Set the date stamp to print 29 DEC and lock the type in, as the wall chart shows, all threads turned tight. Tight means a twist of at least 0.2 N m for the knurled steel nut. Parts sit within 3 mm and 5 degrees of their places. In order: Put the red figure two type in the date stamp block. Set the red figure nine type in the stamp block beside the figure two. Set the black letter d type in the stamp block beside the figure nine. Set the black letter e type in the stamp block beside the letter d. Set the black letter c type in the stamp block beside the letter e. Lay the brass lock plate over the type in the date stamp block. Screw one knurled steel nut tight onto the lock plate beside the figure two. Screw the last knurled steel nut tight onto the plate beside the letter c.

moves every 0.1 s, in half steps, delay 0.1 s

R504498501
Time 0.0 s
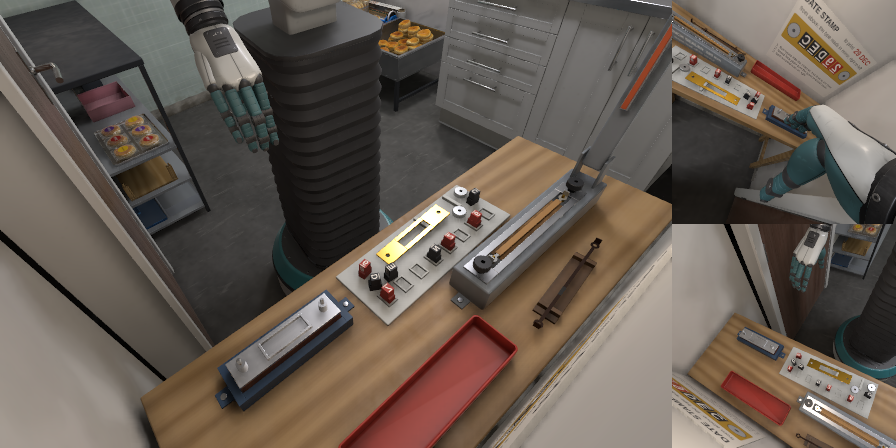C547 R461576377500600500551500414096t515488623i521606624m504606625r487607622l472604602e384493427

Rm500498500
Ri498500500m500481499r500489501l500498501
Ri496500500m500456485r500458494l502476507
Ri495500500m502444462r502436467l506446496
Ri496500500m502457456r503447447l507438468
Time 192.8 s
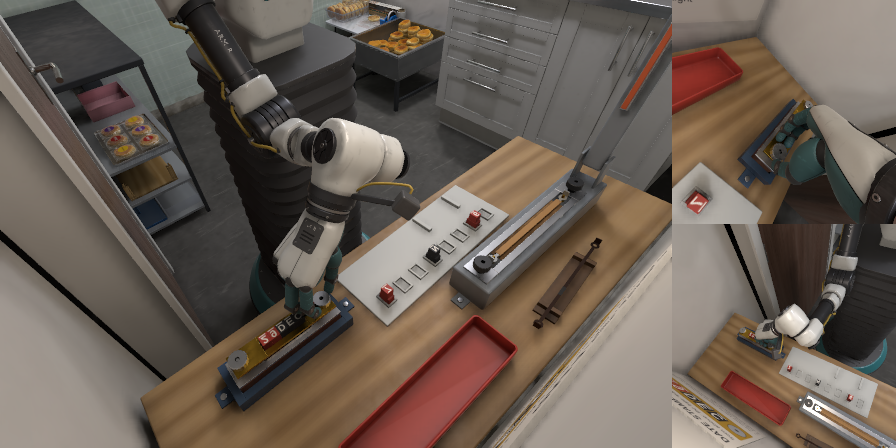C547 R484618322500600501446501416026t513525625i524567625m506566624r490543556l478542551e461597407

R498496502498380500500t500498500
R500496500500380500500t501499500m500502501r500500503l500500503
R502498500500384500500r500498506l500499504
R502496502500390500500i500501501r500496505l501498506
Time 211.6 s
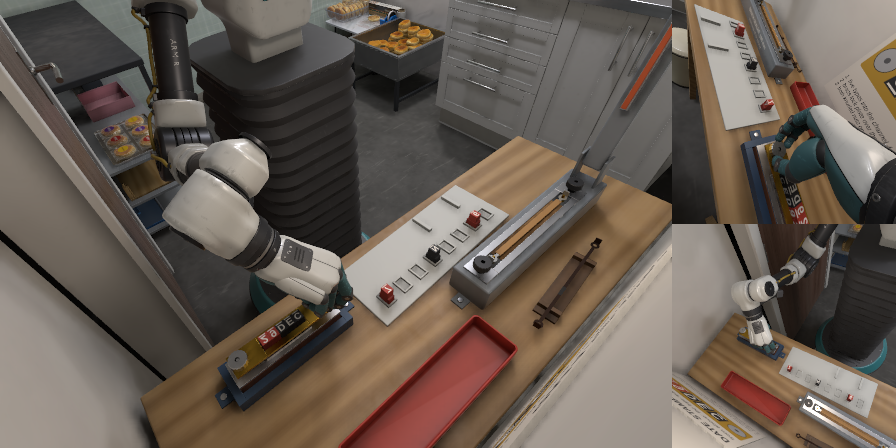C547 R484619322500600501598501480019t515530624i524565626m506563625r490540560l479540554e423595387

R501496504498616500500i498491497r500501497l500501498
R500498502498614500500
R500498502500612500500
R500498502500614502500m500496499r499501499l500501499
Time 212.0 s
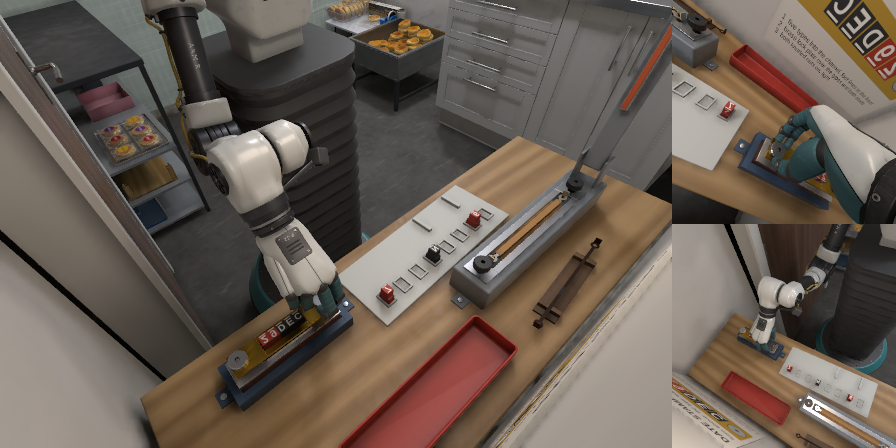C547 R484619322501600500554500416019t515529624i524564625m506562624r490541557l479541552e432604403

R500496502500616502500
R502496502501616504500
R502498502500618502500t502513496i499493498m500497499r500502499
R502496502500618502500
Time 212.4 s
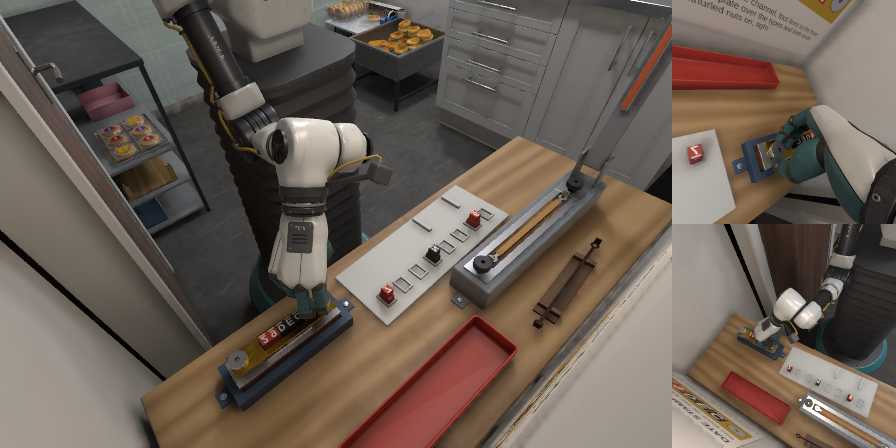C547 R484619323501600501476501403019t515529624i524564625m506562625r490542557l478542551e452602411

R502496502500618502500
R502496502501608504500
R500496502501568504500
hold
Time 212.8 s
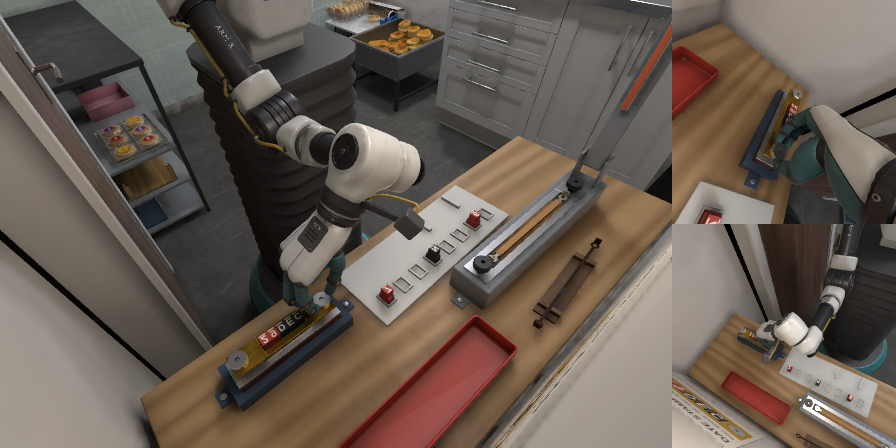C547 R484619323500600500415500447019t512529624i524563625m506563625r490543556l478542551e464593404

hold
R498496502
R498496502502500500500t506512497
R500496502t503506499i499497499m500498499
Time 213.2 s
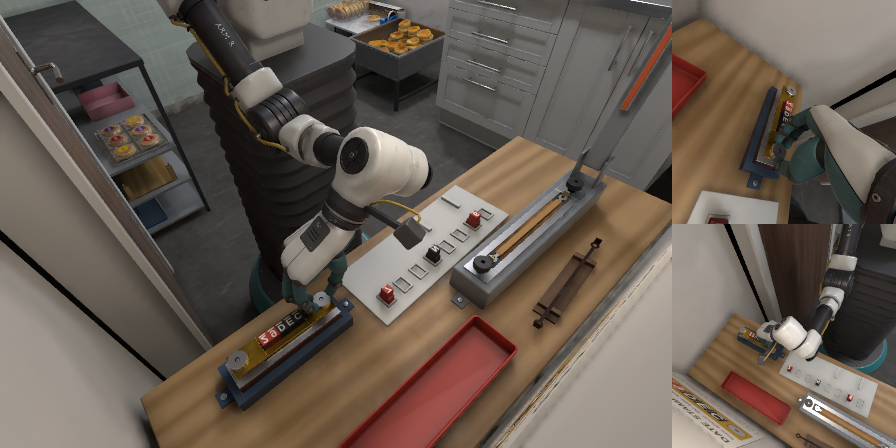C547 R484619323500600499413499451019t512529623i524563625m506563625r490543556l478542551e466591402

R500496502502498500500t500499500i500501500m500501500
R500496502502470500500t499498500i500503500m500503500
R501496504500430500500t500496500i500504500m500505500
R499496504500398500500i500504500m500504500
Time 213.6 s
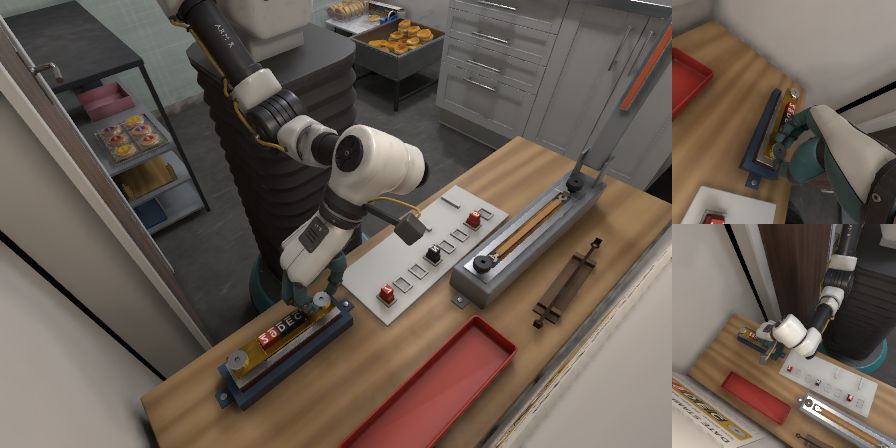C547 R484618322500600500420500440023t512527624i524565625m506565625r490543556l478542551e465592403

R499496504500388500500
R498496502498386500500t501499500i500502500m500502500r500499502l500500502
R498498502498386500500t502499500r500498506l501498505
R498498502500388500500i500501500r500498504l500499503
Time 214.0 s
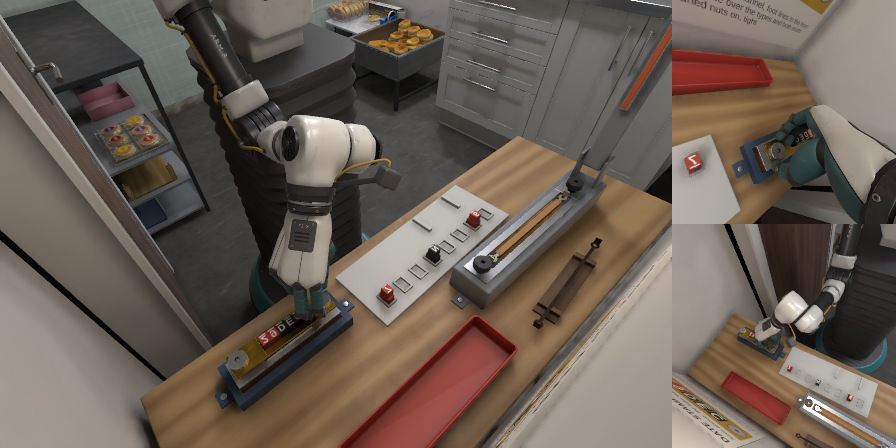C547 R484618323500600500486500401029t513525624i524569625m506569625r490542557l478542552e454601411

R498496500500390500500r500497504l501498505
R500496500500390500500r500498504l500499504
R500498500500390500500
R498500502499404496500
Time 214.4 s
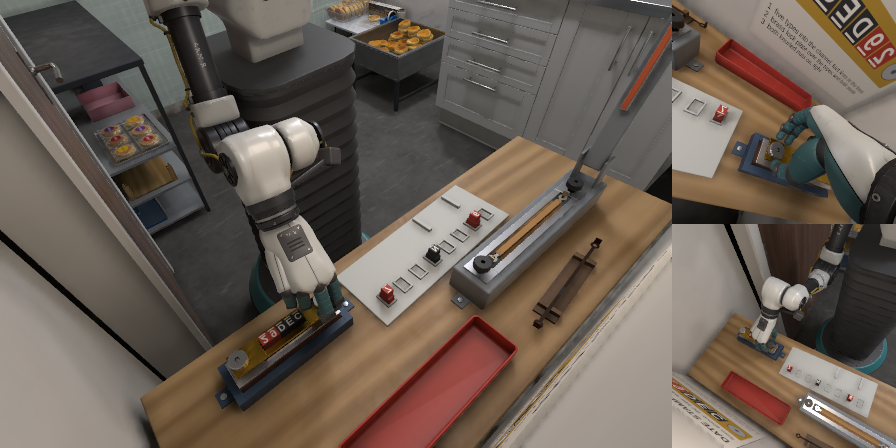C547 R484618322499600499559500420030t514524624i524569625m506570625r490539563l478539558e436604405

R498500502497434492500r500501502l501500501
R499500504497464492500
hold
hold
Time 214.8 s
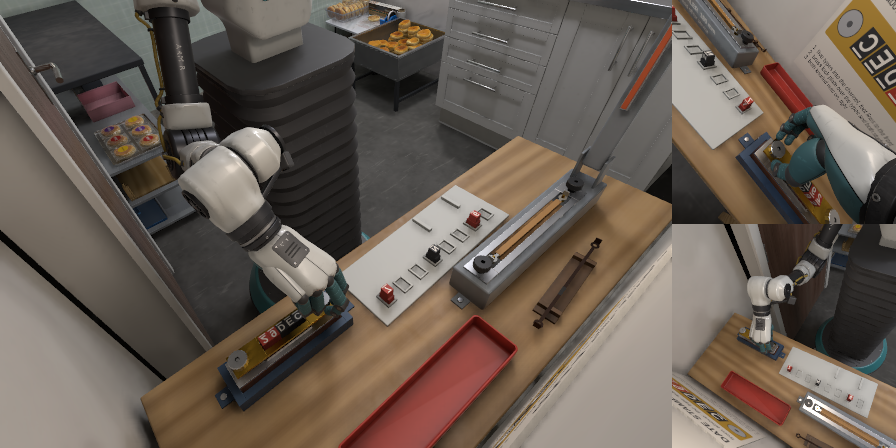C547 R483619322503600497587496450030t514524624i524569625m506570625r490540565l479539559e423601397

hold
hold
Rt501503500i500496500m500496500
R498498502
Ri500496500m500496500
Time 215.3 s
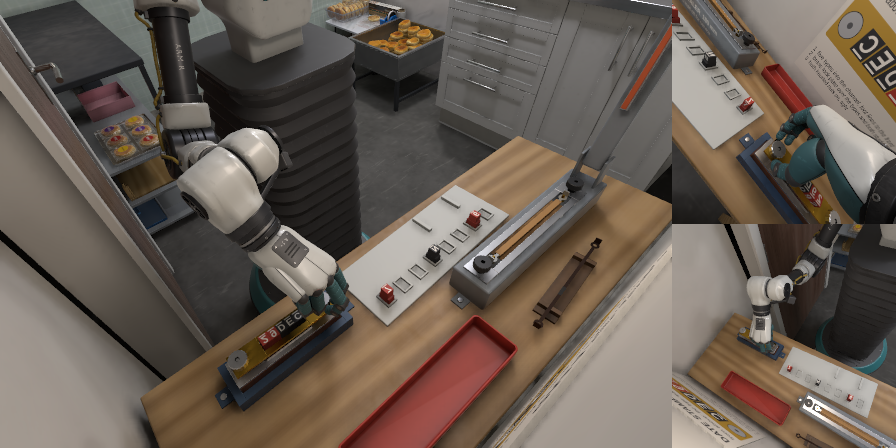C547 R483619322504600498587496450030t514524624i524569625m506569625r490540566l479539559e422601397

R500498502500498500500t500503501i499501500m500496500
R500498502m500496500
R500498502500500500500t500503500m500495500
Rt500505500m500501500
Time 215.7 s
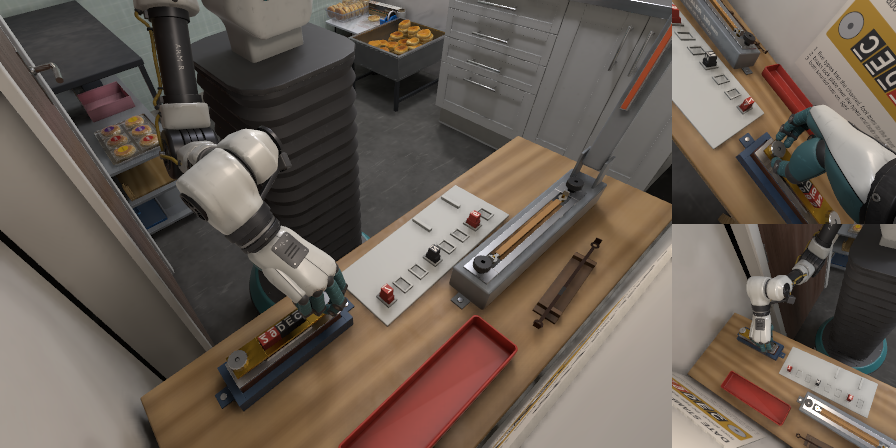C547 R483619322504600498587496451024t515528624i524568625m506565625r490540566l479539559e421601396

R501498504t500505500m500501500
Rt501506498i500497499m500496498
Rt502519493i499490497m500488495r500501498l500500498
Rt504530487i498483495m499481492r500500497
Rt503524491i499487497m499485494l500500497
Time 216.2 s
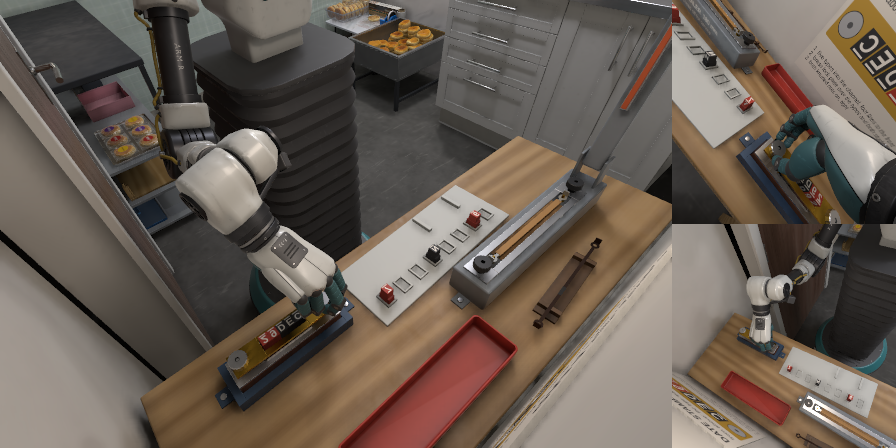C547 R483619322504600498587496451020t515531624i523568625m506564625r490540565l479539559e421601397

Rt503527489i498486496m499485494r500500497
Rt502524491i499488497m500488495r500500497l501501498
Rt503527489i498486496m500488495l501501498
Rt503530486i498484494m500486493r500500497l501501498
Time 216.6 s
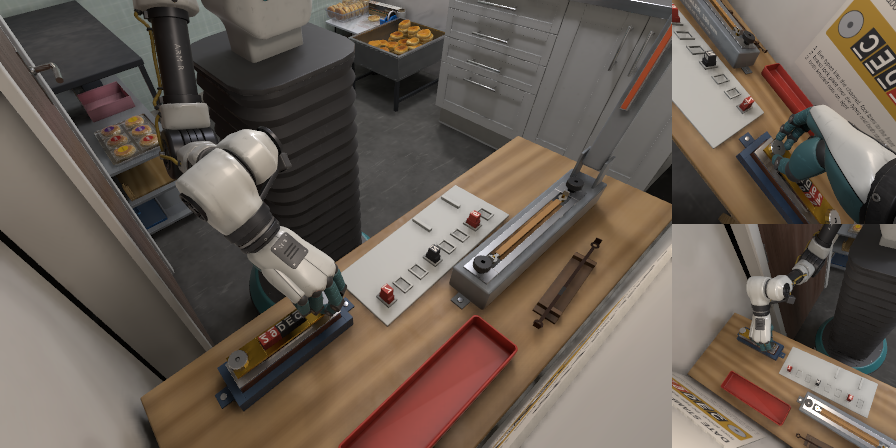C547 R483619322504600498587496451017t515532624i524567625m505561625r490540561l479540556e421601397

Rt504533484i497482494m500484492l500500498
Rr500501497l500500498
R501496504500510500500l500500498
R501496504500520500500t503533485l500501498
R501498504500526500500
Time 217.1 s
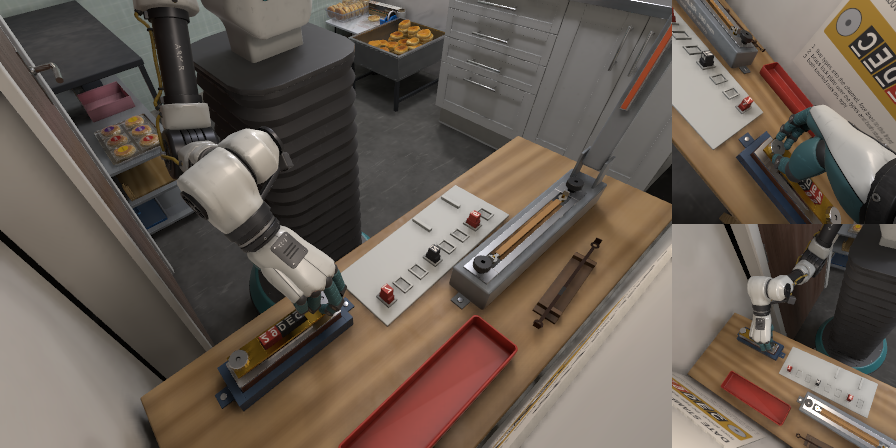C547 R483619322504600498586496449016t516533624i523567625m506561625r491541558l479540553e422601397

R501498504500528500500r499501499
R501498504500528500500
R501498504500528500500
R500496502500518502500t507532485r500501499
